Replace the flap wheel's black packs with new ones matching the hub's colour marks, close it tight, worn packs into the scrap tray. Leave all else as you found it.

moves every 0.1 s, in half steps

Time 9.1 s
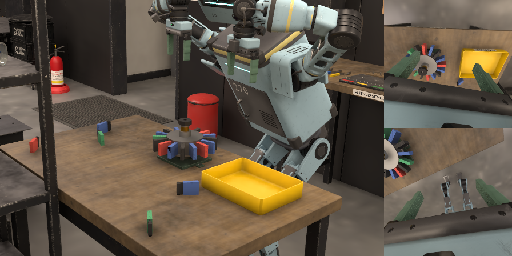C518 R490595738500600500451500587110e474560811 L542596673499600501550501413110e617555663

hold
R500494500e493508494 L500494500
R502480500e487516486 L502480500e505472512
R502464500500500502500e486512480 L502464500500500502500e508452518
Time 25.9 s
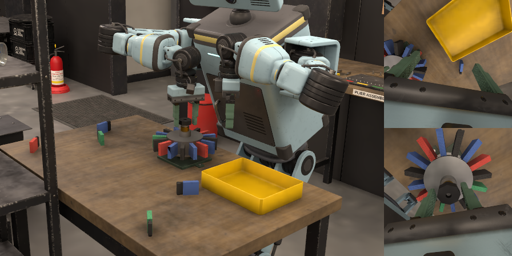C518 R498637671500600500404500473052e435574715 L529618627500600500494500400110e581580572

R500500500498616500500
R500500500498616500500
R500498500500616500500e502486500
R500500500500616500500
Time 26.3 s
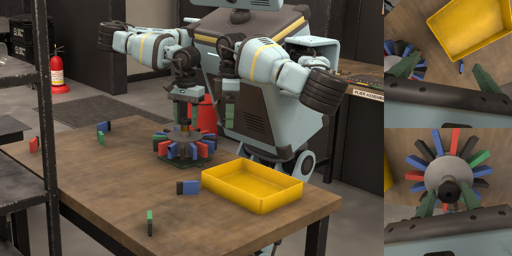C518 R498637671500600500418500557052e435573715 L529618627500600500494500400110e581580572

R500500500500616500500
R500500500500614500500
R500500500500604500500e500488502
R500500500500586500460
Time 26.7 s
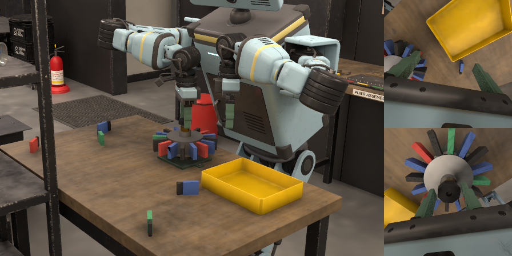C518 R498637671501600500488500599052e436571715 L529618627500600500494500400110e581580572

R500500500500550502460
R500500500500518500460
R500500498498502500490
R500500498498494500490
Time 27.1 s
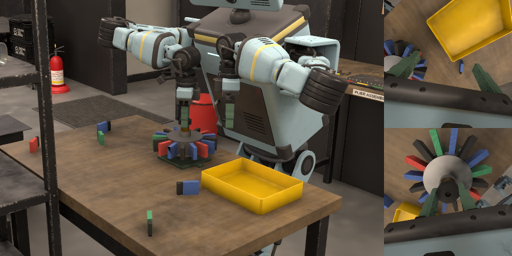C518 R498637672500600501511499599040e436570715 L529618627500600500494500400110e581580572

R500500498500462500490
R500500498500428500500
R500500498500404498500
R500500498500388498500e500506500
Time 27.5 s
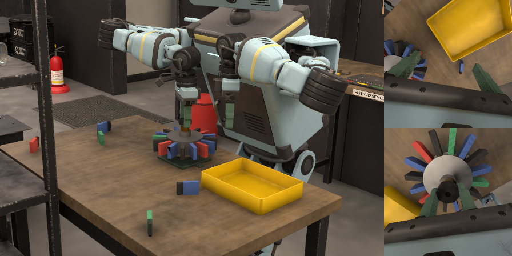C518 R498637672500600500466500594040e435572715 L529618627500600500494500400110e581580572

R501500496500382498500
R501500496500384498500
R501500496500382498500
R501500496502382499500e500506498
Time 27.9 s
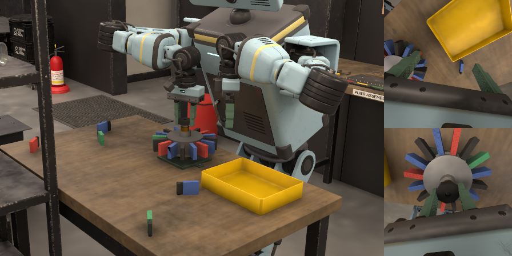C518 R498637672500600500406500533040e435574716 L529618627500600500494500400110e581580572

R501500496502382499500
R503500497500382498500
R503500497500382498500
R503500497502382499500e501504496
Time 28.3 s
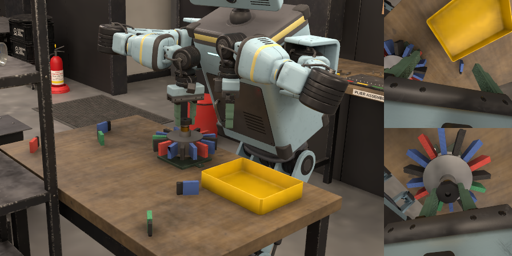C518 R498637672500600500414500449040e435575716 L529618627500600500494500400110e581580572

R503500497502382499500
R503500497502382499500
R503500497502382500500
R503500497502382500500e503502495
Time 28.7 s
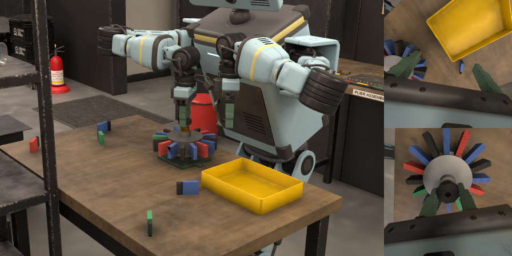C518 R498636672500600499485499401040e434577716 L529618627500600500494500400110e581580572

R503500497502382500500
R503500497502382500500
R502500499502382500500
R502500499501382502500e504500493
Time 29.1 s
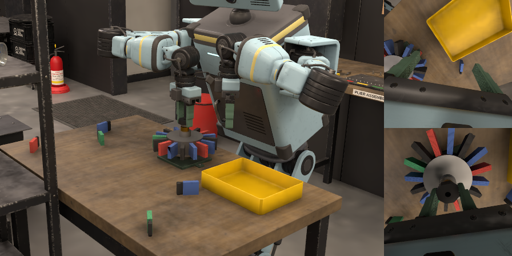C518 R498636671501600499566499425040e434579716 L529618627500600500494500400110e581580572

R502500499501382502500
R502500499501382502500
R502500499501382502500
R502500499501384502500e504498493
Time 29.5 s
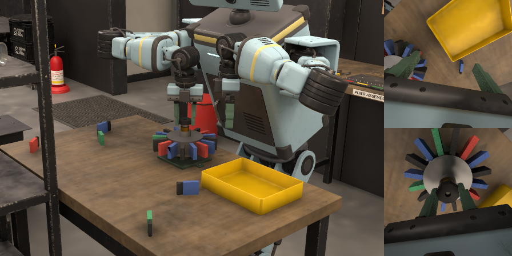C518 R498636671501600500600499503040e434580716 L529618627500600500494500400110e581580572

R502500499501394502500
R502500499500410502500
R500500498500446502500
hold
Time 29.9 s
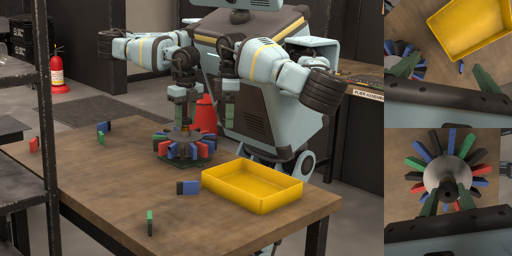C518 R498636671501600500579499561040e434580715 L529618627500600500494500400110e581580572

R500500498500496502500
hold
R500500498500498502512
hold
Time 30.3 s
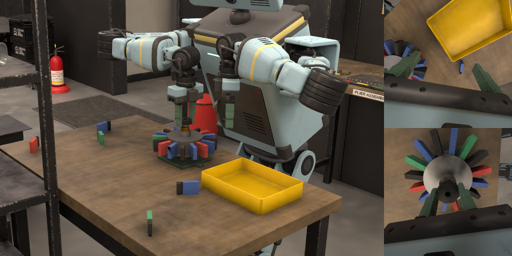C518 R498636671501600500578499562047e434580715 L529618627500600500494500400110e581580572

hold
hold
R500500500500506500500
R500500500500538500500
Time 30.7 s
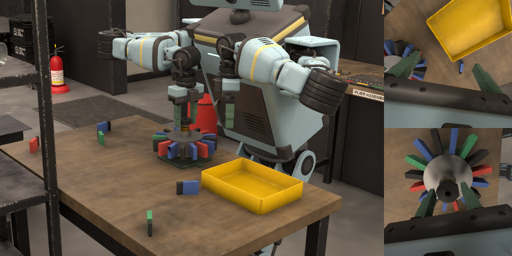C518 R498636671500600500579500561052e435580715 L529618627500600500494500400110e581580572

R500500500500572500500
R500500500500596500500e500490502
R500500500500610500500
R500500500500616502500
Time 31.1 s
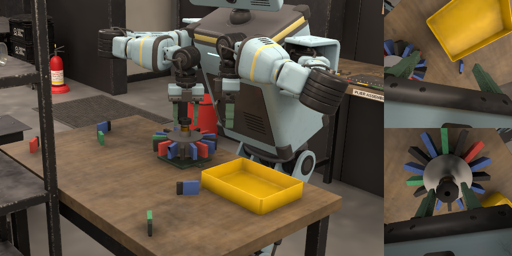C518 R498636671500600500600500498052e435579715 L529618627500600500494500400110e581580572

R500500500500616500500
R500500500498614500500
R500500500500614502500e500488500
R500500500500616500500
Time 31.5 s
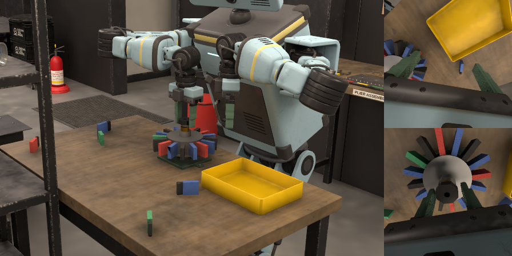C518 R498636671500600500562500422052e435578715 L529618627500600500494500400110e581580572

R500498500500616500500
R500500502500616500500
R500500500500616502500e503488497
R500500500500616500500
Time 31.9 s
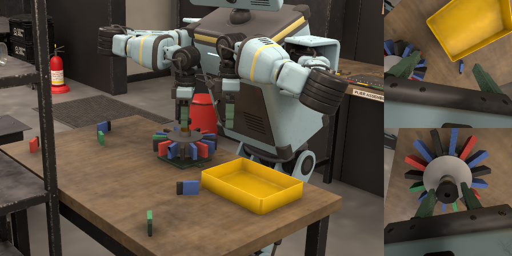C518 R498636671500600500479500402052e435576715 L529618627500600500494500400110e581580572

R502500500500616500500
R500500500500616500500
R500500500500616500500e502488500
R500500500500616502500
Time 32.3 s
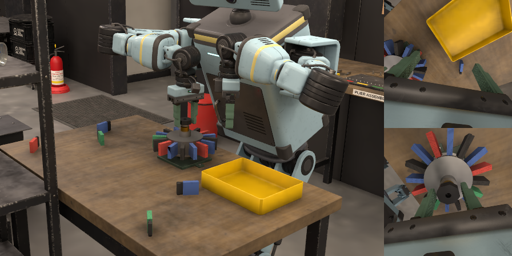C518 R498636671500600500411501454052e435575715 L529618627500600500494500400110e581580572

R500500500500614502500
R500500500498614500500
R500500500498616500500e499486504
R500500500500616500500
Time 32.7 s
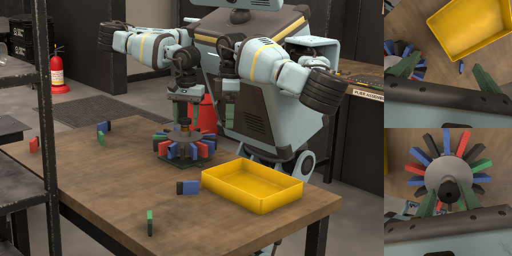C518 R498636671500600500408500539052e435573715 L529618627500600500494500400110e581580572

R500500500500616500500
R500500500500616500500
R500500500500614500500
R500500500500604500500e502486500
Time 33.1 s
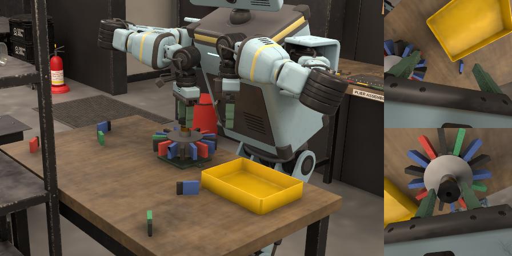C518 R498636671500600500471500596052e435571715 L529618627500600500494500400110e581580572

R500500500500588500460
R500500500500552500460
R500500500498518500460
R500500498498502501490
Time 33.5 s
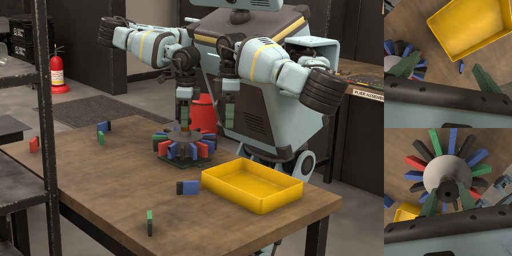C518 R498636672501600501513499599040e436569715 L529618627500600500494500400110e581580572

R500500498500492502490
R500500498498462500490
R500500498498428500500
R500500498500402500500
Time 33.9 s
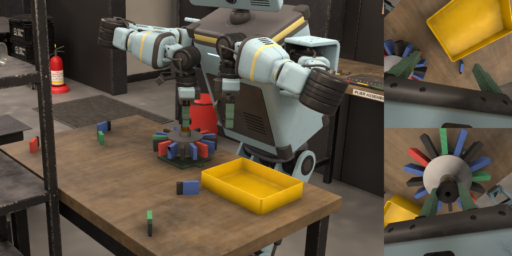C518 R498636672500600500485500599040e436570715 L529618627500600500494500400110e581580572

R500500498500388498500e500506500
R501500496500382498500
R501500496500384498500
R501500496500384498500
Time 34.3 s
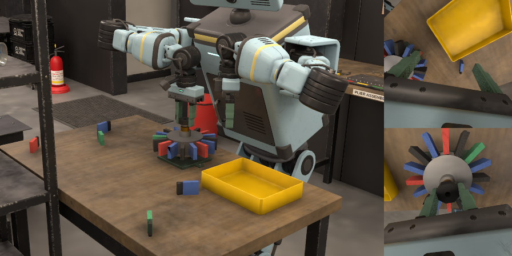C518 R498636672500600500416500554040e435572715 L529618627500600500494500400110e581580572

R501500496500382498500e498508501
R501500496500382498500
R501500496502382499500
R503500497502382499500
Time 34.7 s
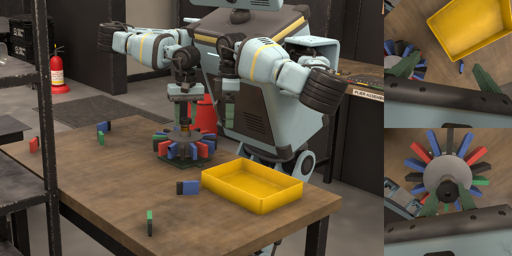C518 R498636672500600500405500469040e435574716 L529618627500600500494500400110e581580572

R503500497502384499500e501504496
R503500497502382499500
R503500497502382499500
R503500497502382500500
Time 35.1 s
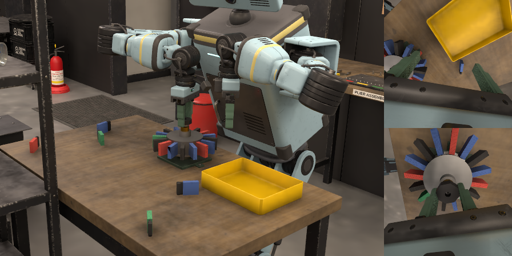C518 R498636672500600499463499407040e434576716 L529618627500600500494500400110e581580572

R503500497502382500500e503504495
R505500497502384500500
R505500497502382500500
R504500499502382500500e503504495
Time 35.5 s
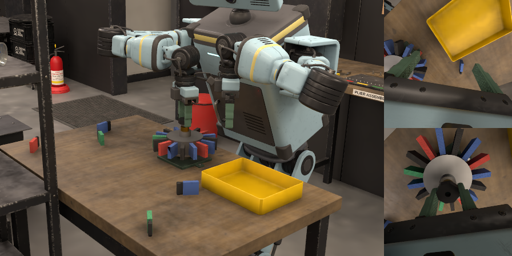C518 R498636671501600499548499412040e434578716 L529618627500600500494500400110e581580572

R504500499502382500500
R502500499501382502500
R502500499501382502500
R502500499501382502500e504500493
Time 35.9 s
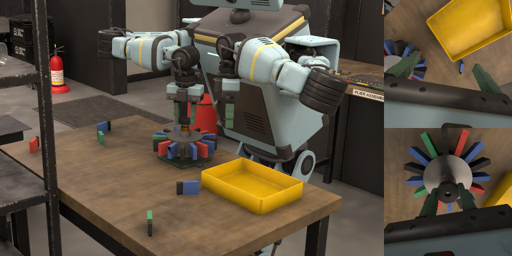C518 R498636671501600500598499481040e434580716 L529618627500600500494500400110e581580572

R502500499501384502500
R502500499501394502500
R502500499500410502500
R500500498500446502500
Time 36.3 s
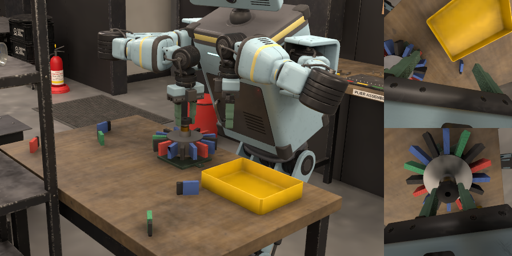C518 R498636671501600500583499556040e434580715 L529618627500600500494500400110e581580572

R500500498500480502500
hold
hold
R500500498500500502512
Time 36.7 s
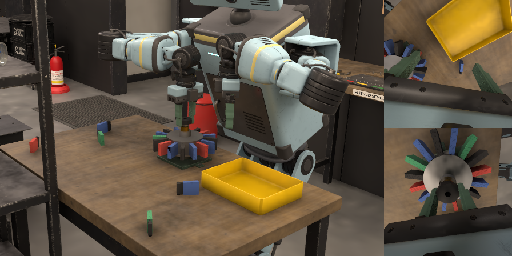C518 R498636671501600500578499562040e434581715 L529618627500600500494500400110e581580572

hold
hold
R500500500500500500500
R500500502500506500500
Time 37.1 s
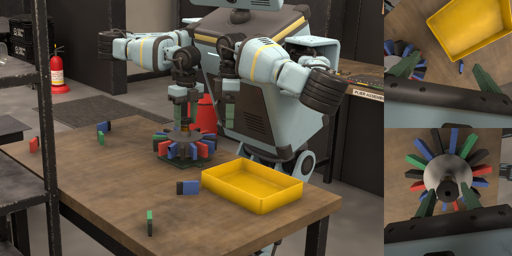C518 R498636671500600500578500562052e435581715 L529618627500600500494500400110e581580572

R500500500500538500500e500492500
R500500500500572500500
R500500500500596500500
R500500500500610500500
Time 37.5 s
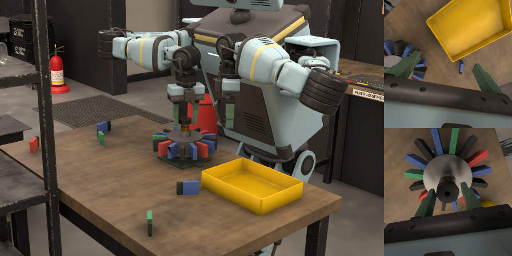C518 R498636671500600500598500520052e435580715 L529618627500600500494500400110e581580572

R500500500500616500500e500490500
R500500500500616502500
R500500500500616502500
R500500500500616500500
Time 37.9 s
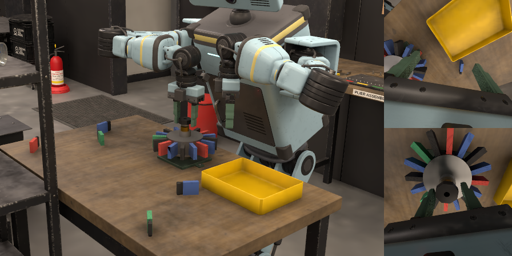C518 R498636671500600500578500437052e435578715 L529618627500600500494500400110e581580572

R500500502498616500500
R500500500500616500500e500490502
R500500500500616500500
R500500500500616500500
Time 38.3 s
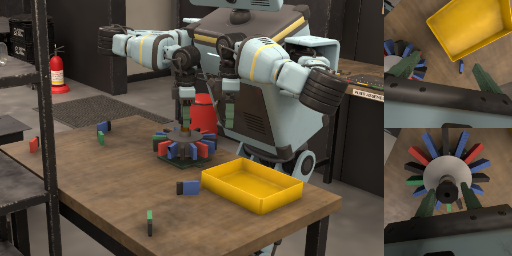C518 R498636671500600500500500400052e435577715 L529618627500600500494500400110e581580572

R500500500500614500500
R500500500500614500500e502484500
R500500500500616502500
R500498500500616502500
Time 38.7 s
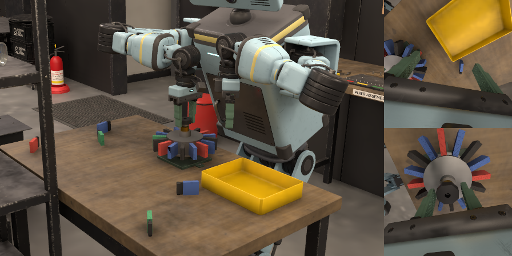C518 R498636671500600500423500436052e435574715 L529618627500600500494500400110e581580572

R502500500500616500500
R500500500500616500500
R500500500498616500500e502492500
R500500500498616500500
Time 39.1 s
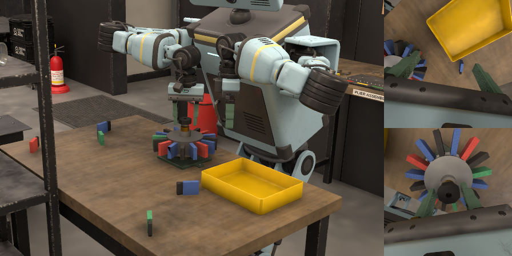C518 R498636671500600500402500519052e435573715 L529618627500600500494500400110e581580572

R500500500500614500500
R500500500500614500500e502486500
R500500500500616500500
R500500500500614500500
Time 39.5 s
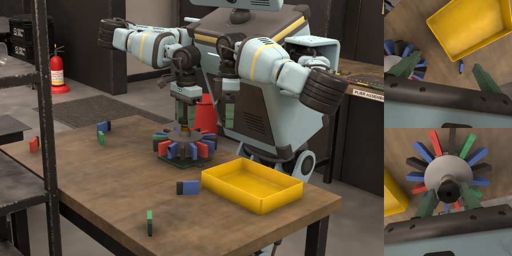C518 R498636671500600500451500587052e436571715 L529618627500600500494500400110e581580572

R500500500500604500500
R500500500500588500460e502488500
R500500500500552500460
R500500500500518500460
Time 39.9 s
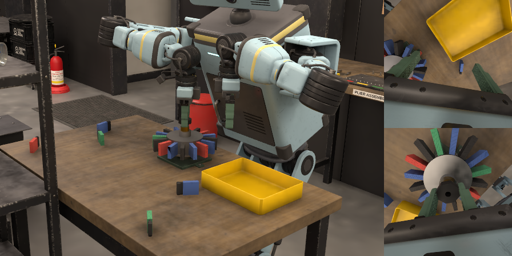C518 R498636672500600501512499599040e436569715 L529618627500600500494500400110e581580572

R500500498498502500490
R500500498498492500490
R500500498500462500490
R500500498498428500500
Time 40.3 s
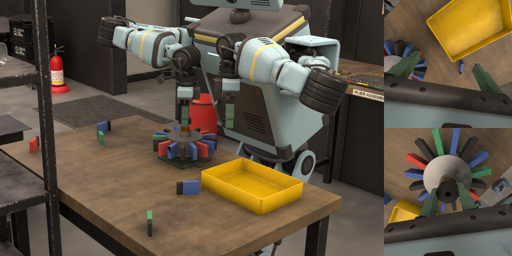C518 R498636672500600501501499600040e436569715 L529618627500600500494500400110e581580572

R500500498498402500500
R500500498500388500500e498508500
R501500496500384498500
R501500496500382498500
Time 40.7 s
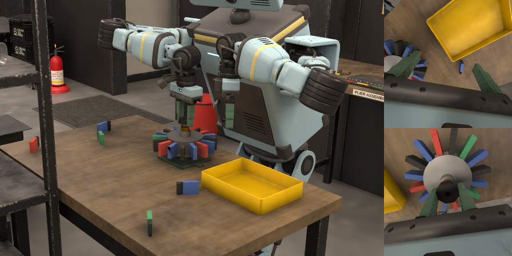C518 R498636672500600500429500571040e435572715 L529618627500600500494500400110e581580572

R501500496500382498500e498506501
R501500496500382498500
R501500496500382498500
R501500496502384499500
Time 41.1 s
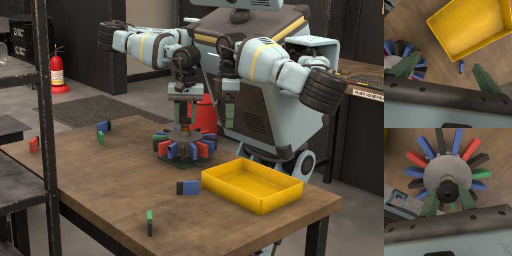C518 R498636672500600500400500490040e435574716 L529618627500600500494500400110e581580572

R503500497502384499500e501506496
R503500495502382499500
R503500497502382499500
R503500497502384499500
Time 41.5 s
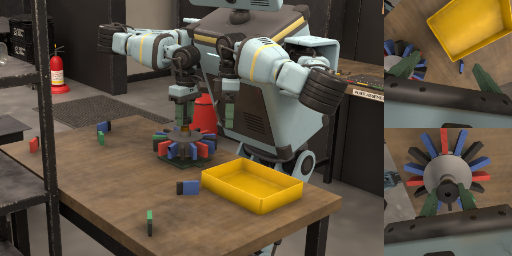C518 R498636672500600500444500417040e435576716 L529618627500600500494500400110e581580572

R503500497502382499500e500506498
R505500497502382499500
R505500497502382500500
R505500497502382500500
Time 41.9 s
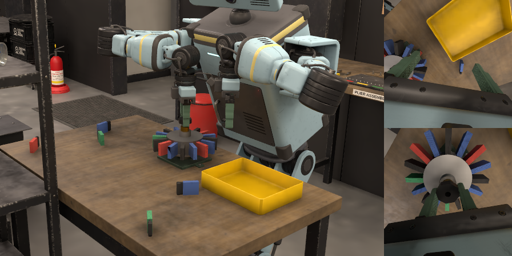C518 R498636671500600499528499404040e434577716 L529618627500600500494500400110e581580572

R504500499502384500500e503502495
R504500499502384500500
R502500499502382500500
R502498499501382502500
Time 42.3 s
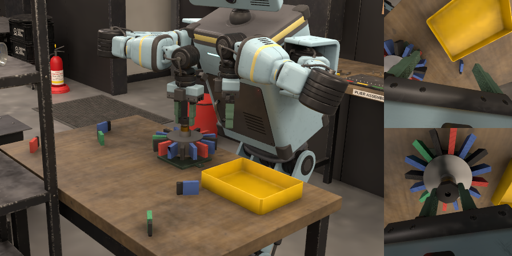C518 R498636671501600499592499460040e434579716 L529618627500600500494500400110e581580572

R502498499501382502500e504500493
R502500499501386502500
R502500499501394502500
R502500499501410502500
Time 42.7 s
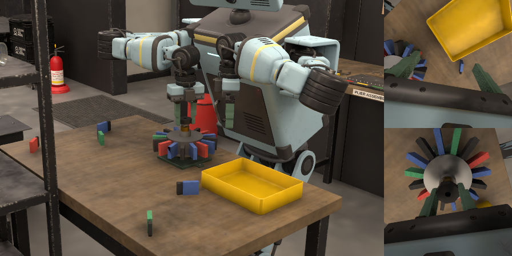C518 R498636671501600500591499542040e434580715 L529618627500600500494500400110e581580572

R500500498500446502500
hold
hold
hold
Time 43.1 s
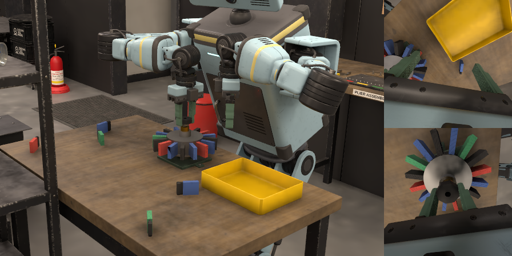C518 R498636671501600500578499562040e434581715 L529618627500600500494500400110e581580572

R500500498500500502512
hold
hold
R500500500500500500500
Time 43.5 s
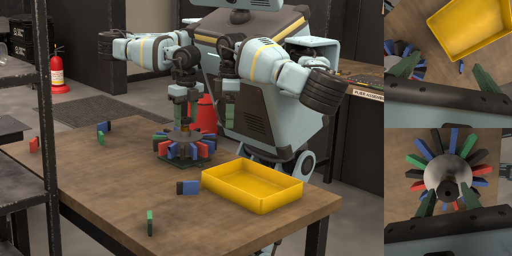C518 R498636671500600500578500562052e435581715 L529618627500600500494500400110e581580572

R500500502500522500500e500492502
R500500502500564500500
R500500500500594500500
R500500500500608500500
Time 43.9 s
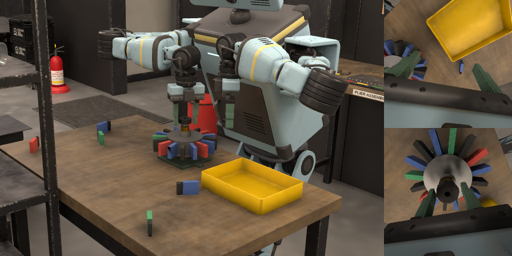C518 R498636671500600500599500515052e435580715 L529618627500600500494500400110e581580572

R500500500500614500500e500490500
R500500500500616500500
R500500500500616502500
R500498500500616502500
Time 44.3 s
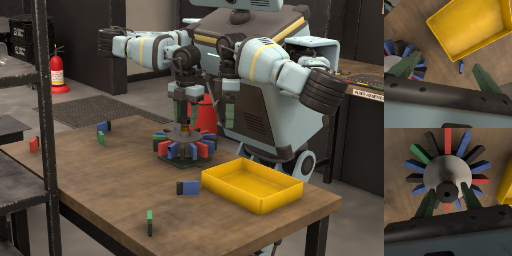C518 R498636671500600500575500434052e435578715 L529618627500600500494500400110e581580572

R500500500500616500500e502490500
R500500500498616500500
R500500500500616500500
R500500500500616500500
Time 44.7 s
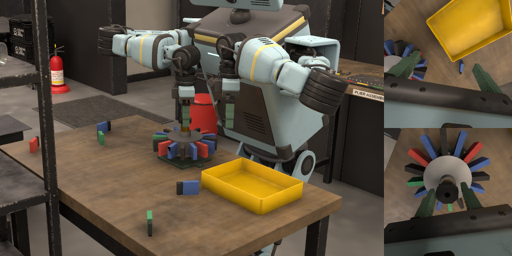C518 R498636671501600500496500400052e435577715 L529618627500600500494500400110e581580572

R500500500500616500500e502488499
R500500500500616500500
R500500500500616502500
R500500500500616502500
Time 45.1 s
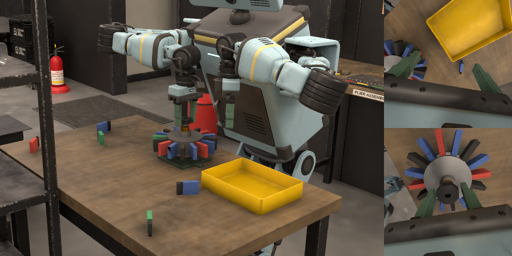C518 R498636671500600500420500439052e435575715 L529618627500600500494500400110e581580572

R500500500500616500500
R500500500500616500500e502488500
R500500500500616500500
R500500500498616500500
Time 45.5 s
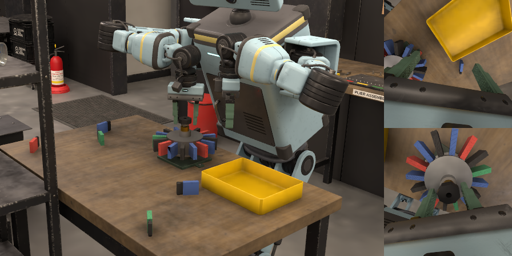C518 R498636671500600500403500523052e435573715 L529618627500600500494500400110e581580572

R500500500498612500500
R500500500500606500500e502486500
R500500500500578500460
R500500500500538500460
